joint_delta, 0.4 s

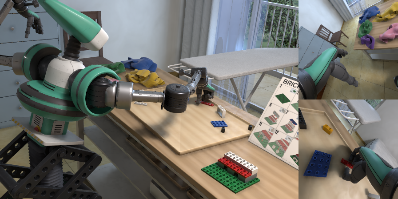R joints 102 44 -82 73 74 -56 19, 729 -236 5, 0 1 -100, 98 22 0, 15, tips 17 26 106, 17 68 108, 7 44 74, -10 40 66, -21 39 59. L joints 115 132 -32 123 111 -110 21, 196 471 289, -2 0 -100, -90 -43 2, 96, tips 15 12 123, 21 -106 124, 4 -106 125, -13 -107 122, -28 -104 102. Torso joints 113. Base. Camera -658 -1230 719, 66 65 -39, 72 -70 5

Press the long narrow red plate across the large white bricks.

R496500500500497505501498t500502500i500498500m500500500r499501500l500500500 L500500501500500500500500 B500500500
